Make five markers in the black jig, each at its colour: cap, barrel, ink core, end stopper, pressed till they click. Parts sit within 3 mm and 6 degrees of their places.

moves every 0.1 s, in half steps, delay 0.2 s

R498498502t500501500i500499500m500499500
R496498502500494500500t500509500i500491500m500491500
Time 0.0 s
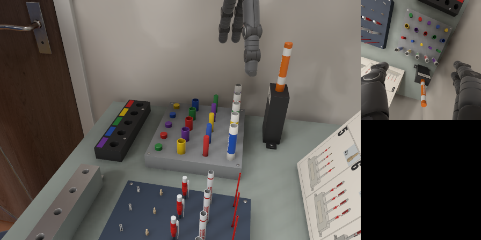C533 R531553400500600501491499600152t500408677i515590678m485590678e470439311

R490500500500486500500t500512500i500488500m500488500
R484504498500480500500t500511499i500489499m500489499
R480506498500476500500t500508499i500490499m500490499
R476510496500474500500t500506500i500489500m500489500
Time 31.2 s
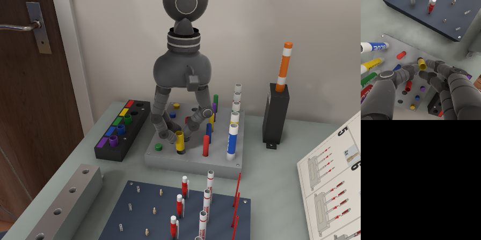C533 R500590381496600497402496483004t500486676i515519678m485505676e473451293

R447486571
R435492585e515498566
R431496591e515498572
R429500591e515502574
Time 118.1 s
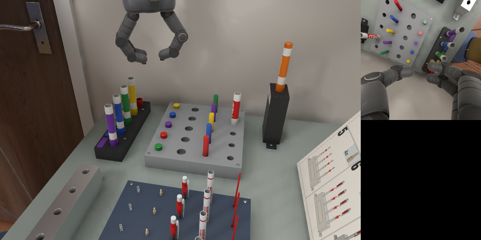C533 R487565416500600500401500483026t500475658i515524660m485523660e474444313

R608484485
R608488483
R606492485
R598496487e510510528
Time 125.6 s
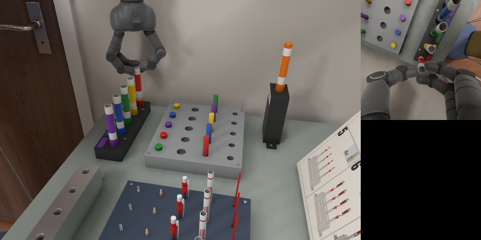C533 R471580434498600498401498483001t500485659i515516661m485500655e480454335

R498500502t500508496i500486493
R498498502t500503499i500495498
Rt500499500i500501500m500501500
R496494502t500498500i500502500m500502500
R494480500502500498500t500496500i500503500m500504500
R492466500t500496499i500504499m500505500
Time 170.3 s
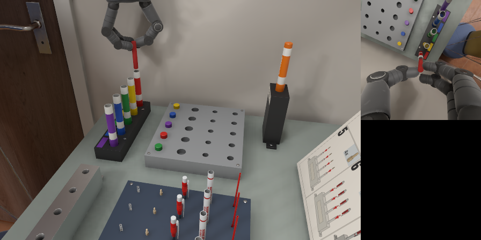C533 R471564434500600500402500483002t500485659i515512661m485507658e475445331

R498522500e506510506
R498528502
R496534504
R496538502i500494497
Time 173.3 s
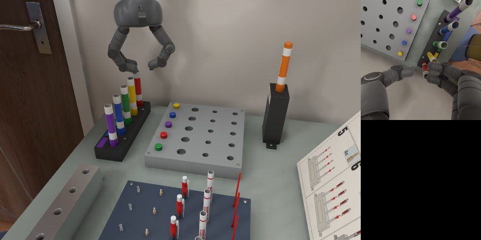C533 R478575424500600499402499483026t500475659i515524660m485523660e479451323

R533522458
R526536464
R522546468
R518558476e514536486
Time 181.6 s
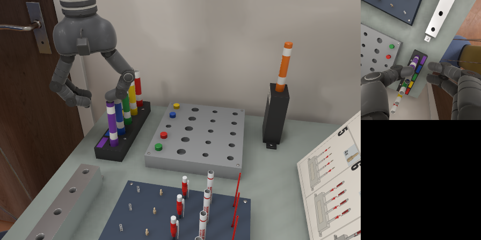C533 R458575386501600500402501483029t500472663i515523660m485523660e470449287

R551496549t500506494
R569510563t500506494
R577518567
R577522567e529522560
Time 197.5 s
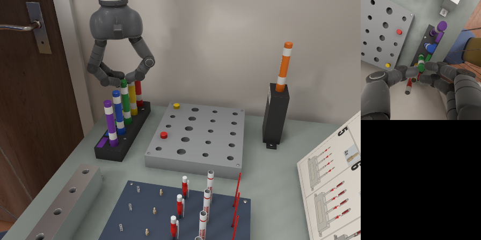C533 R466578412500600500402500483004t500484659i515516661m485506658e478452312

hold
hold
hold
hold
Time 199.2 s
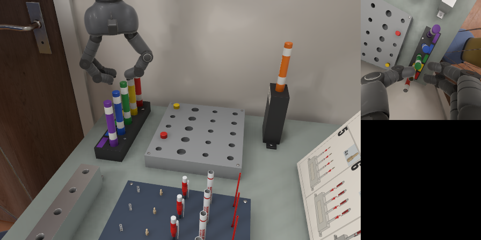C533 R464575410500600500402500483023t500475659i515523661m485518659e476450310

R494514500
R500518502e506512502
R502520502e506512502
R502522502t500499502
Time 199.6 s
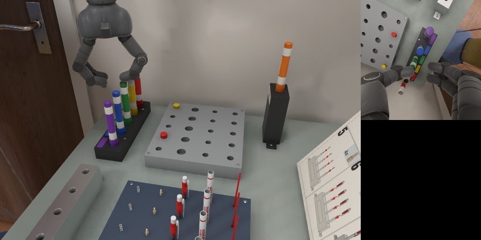C533 R461576409500600500402500483026t500475658i515523660m485523660e477451309

R500524502t500498504
R498522500t500496506
hold
Rt500493509
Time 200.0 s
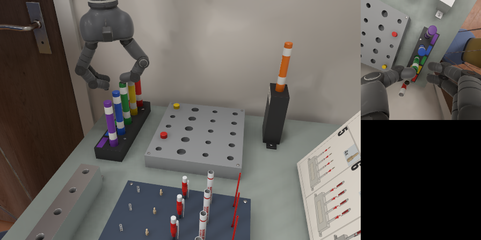C533 R462578409501600500402501483022t500479653i515523660m485523660e477451310

Rt500492510
R494514500
R494498500t500491511
R496482502t500490511
R504474506
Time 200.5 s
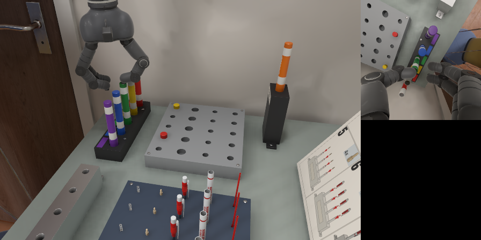C533 R462578409502600501402502483023t500478654i515523660m485523660e477451310

R516472512
R540484527t500502498e500496512
R563502539t500505494e510508528
R581518549t500506494e517522540
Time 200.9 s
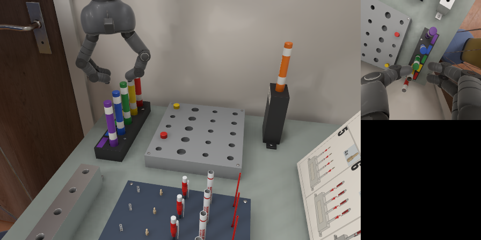C533 R464573410500600500402500483032t500469665i515523660m485523660e476449309

R587526551e521528544
R579530549e519530544
R569534541e519532540
R558540535e520536538
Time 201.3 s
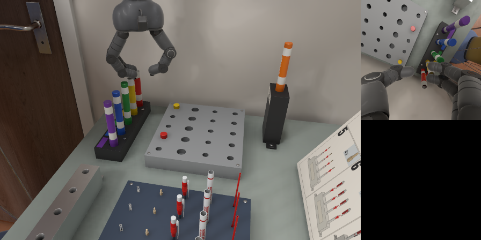C533 R480576419499600500402499483026t500475659i515523660m485523660e478452317

R550548531e520538534
R538556524e520542530
R526560516e520546520
R512564510e518546516
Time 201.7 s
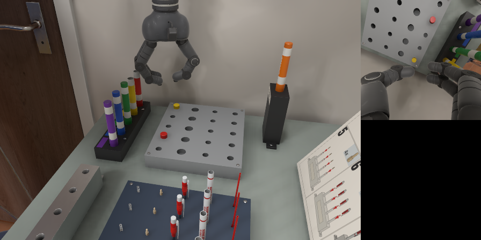C533 R493585427499600499402499483026t500475659i515523660m485523660e482458326

R504564506
R500554502
R498538502
R498520502
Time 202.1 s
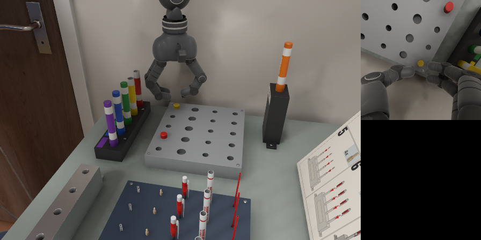C533 R497598429500600500402499483026t500475659i515523660m485523660e486467331

hold
hold
hold
hold
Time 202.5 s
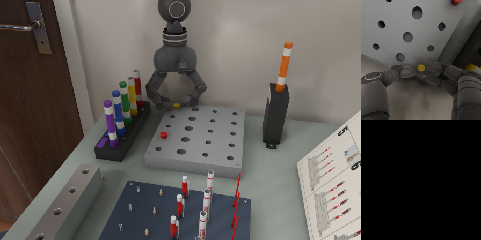C533 R497604429500600500402500483026t500475659i515523660m485523660e487471331

hold
hold
Rt500504500i500495500m500495500
R498498500
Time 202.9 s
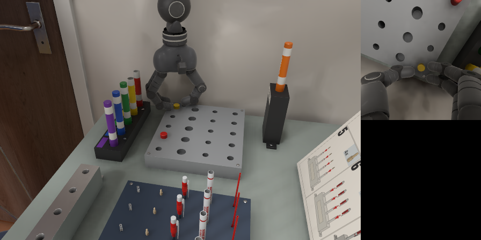C533 R497604429500600500402500483026t500475659i515523660m485523660e487471331

Rt500504500i500495500m500495500
Rt500503500i500495500m500495500
Rt500503500i500495500m500495500
Rt500503500i500495500m500495500
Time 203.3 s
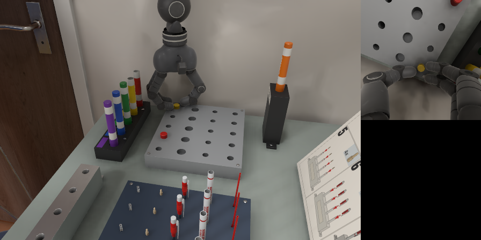C533 R497604429500600500402500483018t500479659i515519660m485519660e487471331

Rt500504500i500499500m500495500
Rt500499500i500501500m500495500
Rm500495500
Rt500500499i500499499m500498500
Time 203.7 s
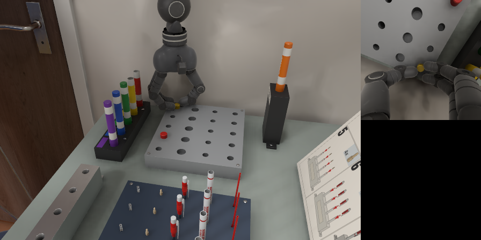C533 R497604429500600500402500483010t500482659i515515660m485513660e487471331

Rt500503499i500497499m500500499
Rt500505498i500496499m500500499
R498488502
R498470502m500499500
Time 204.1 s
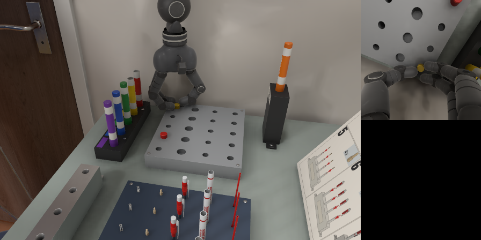C533 R497604429500600500402500483008t500482659i515516660m485509660e487471331

R494448500i500496498
R490428500t500503499e484456490
R484420500i500495498e480448488
R476422498
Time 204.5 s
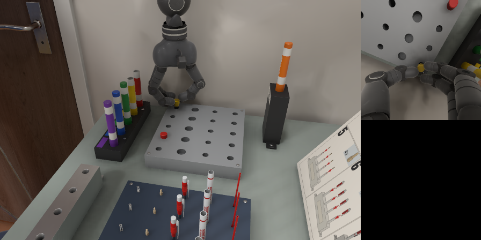C533 R497599429500600500402500483006t500483658i515515660m485509659e486468330

R464430496t500504498m500499499
R452440493m500498499
R438448491t500505498i500494497
R424454487
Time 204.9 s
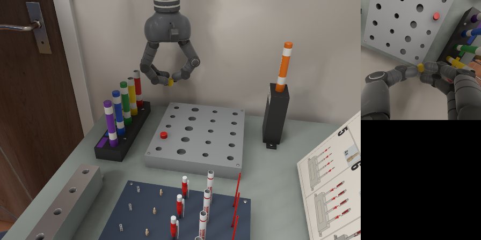C533 R492583428500600500402500483006t500483658i515515660m485508659e482457326

R418464485e486474482
R420478485e488480486
R436494491e496494492
R460514495
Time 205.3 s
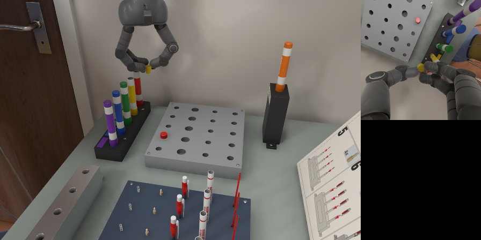C533 R478574425501600500402501483005t500484659i515516661m485507658e478450322

R482518500
R494512500
hold
hold
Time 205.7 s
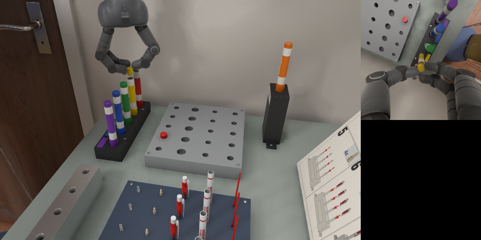C533 R469575423500600500402500483005t500484659i515516661m485507658e478450322

R496498502
hold
hold
hold
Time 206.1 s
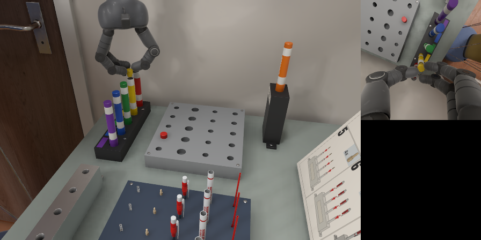C533 R468575423500600500402500483005t500484659i515516661m485507658e478451322

R498502502
R498504502
R498508502
R498512502
R498514502
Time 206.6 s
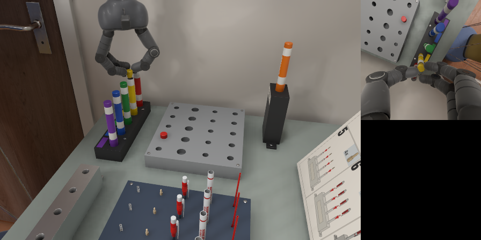C533 R468576423500600500402500483005t500484659i515516661m485507658e478451322

R500510502
R498504502
hold
hold
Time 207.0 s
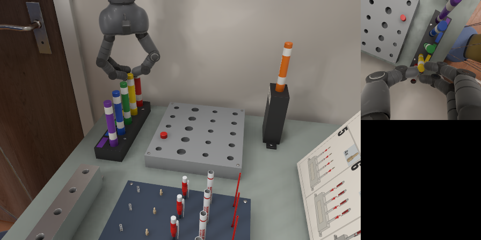C533 R469579423500600500402500483004t500484659i515515660m485507658e479453323

hold
Rt500502499i500497499
R498498502t500500501i500499500
Rt500498500i500501500m500502500
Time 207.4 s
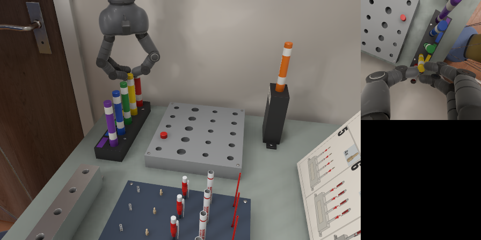C533 R469579423500600500402500483004t500484658i515515660m485507658e479453323

R498496500t500497500i500503500m500503500
R496488500t500496499i500504499m500505500
R492478498t500492500i500508500m500513501
R484476494t500494500m500513501
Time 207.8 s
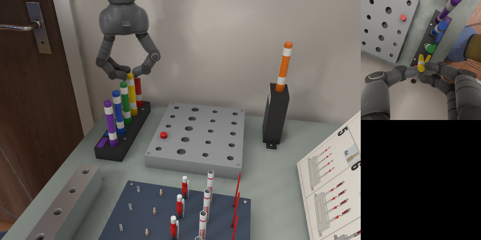C533 R469579423500600500402500483008t500482659i515517660m485508658e479453323

R476482490i500503500m500510501
R474492490m500505501
R480502492
R488510496e502504496
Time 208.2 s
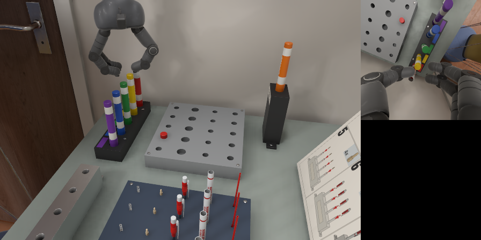C533 R466575421500600500402500483025t500475658i515524660m485521659e478451320

R494516500
R500518502m500501500
R502520502
R502522502t500498503
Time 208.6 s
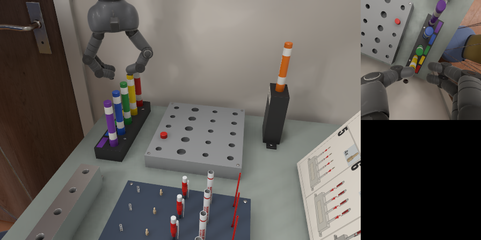C533 R463577420500600500402500483025t500476657i515524660m485523660e478451320

R500524502t500497505
R498522500t500496507
Rt500494508
Rt500493509
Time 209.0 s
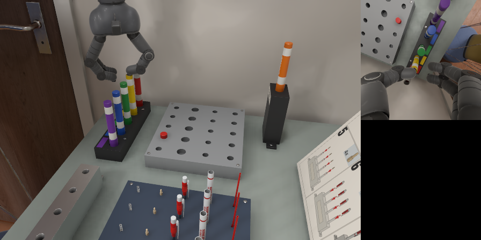C533 R464578420501600500402501483022t500479653i515524660m485524660e479452321

Rt500492510
R496516500t500491511
R496500500t500490512
R496482500t500489512
R502474496t500490509
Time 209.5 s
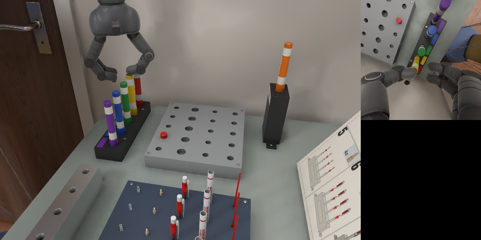C533 R465578420502600501402502483022t500479654i515524660m485524660e479452321

R512472488
R530482468t500500499e493492458
R547498451t500506494e495502442
R561512437t500507494e499516432
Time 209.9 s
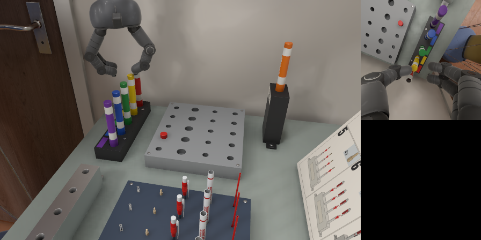C533 R466573419500600500402500483033t500468665i515524660m485524660e477450318

R569522433t500505496e501524430
R565528437t500502498e501526440
R555534447
R543540459
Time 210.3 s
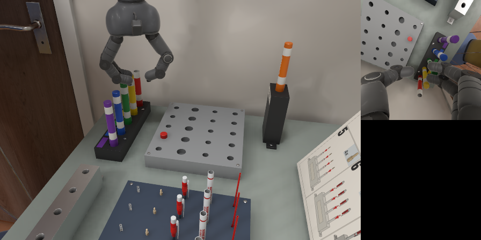C533 R478575407500600500402500483027t500474660i515524660m485524660e476452304

R532544468
R520554478
R512560488e518540498
R506568496e520542506
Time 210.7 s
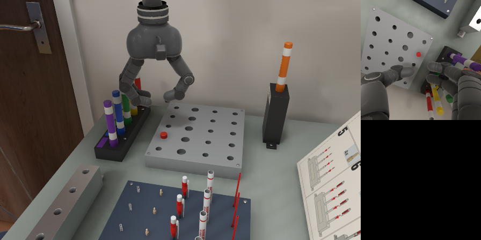C533 R488584397499600500402500483026t500475659i515524660m485524660e477458296

R500570502e520544508
R498560502
R498538500
R498518502
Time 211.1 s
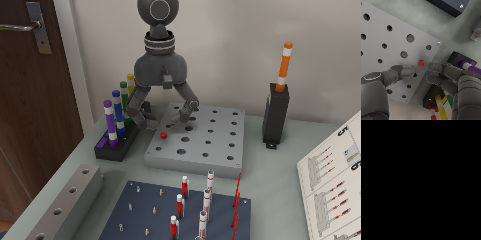C533 R490598395500600500402500483026t500475659i515524660m485524660e481466297

hold
hold
hold
hold
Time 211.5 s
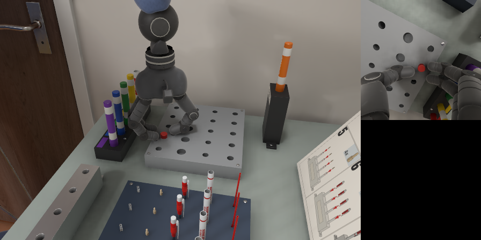C533 R490604395500600500402500483026t500475658i515523660m485523660e483470298

Rt500504500i500495500m500495500
R496498500
Rt500504500i500495500
Rt500503500i500495500m500495500
Rt500503500i500495500
Rt500503500i500495500m500495500
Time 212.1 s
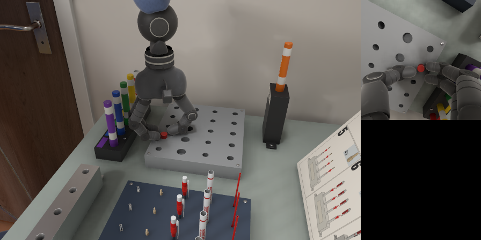C533 R490604395500600500402500483018t500479659i515519660m485519660e483470298

Rt500504500i500495500m500495500
Rt500499500i500501500m500495500
Ri500501500m500495501
Rm500495500
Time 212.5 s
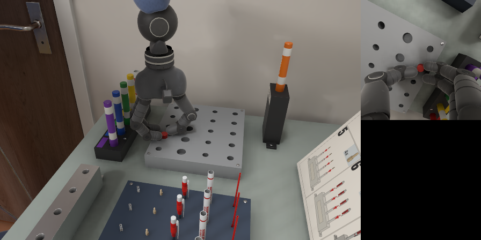C533 R490604395500600500402500483010t500482659i515514660m485514660e483470298

Rt500502500i500499500m500500499
Rt500504499i500497499m500500499
Rt500505498i500496498m500499499
Rt500505498i500495498m500498499
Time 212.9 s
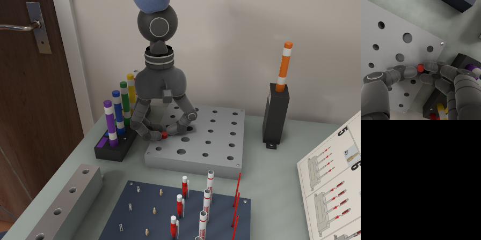C533 R490604395500600500402500483009t500481659i515515660m485509660e483470298

R498490502t500505498i500494498m500497499
R498474502
R498454504
R496440508t500505498i500493497
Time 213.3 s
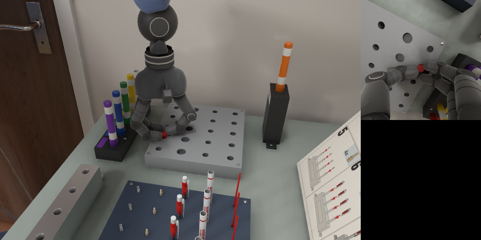C533 R490604395500600500402500483006t500483658i515515660m485508659e483470298

R492434512
R488436520e486460508
R486440530
R481446540
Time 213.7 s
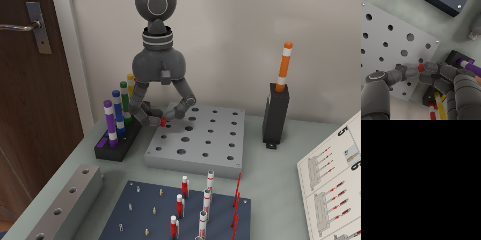C533 R489593396500600500402500483005t500484659i515515661m485506658e480464297

R477452548
R471456554
R467462564e499478552
R463466574e501478562
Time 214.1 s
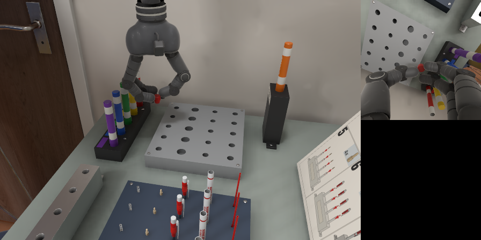C533 R486581403500600500402500483005t500484659i515515661m485506658e478456303

R459472581e503484572
R455476587e503490576
R457484583e503496574
R465490572e503500564
